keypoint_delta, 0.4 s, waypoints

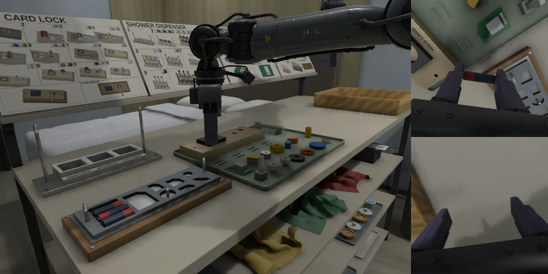R 494 49 1113, 0 100 0, -73 0 -69, 94. L 8 181 605, 0 100 0, -4 0 -100, 49. Base. Camera 271, -1 29 96, 100 3 0

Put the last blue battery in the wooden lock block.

R500500500 L451499452533500518464500481 B500500500
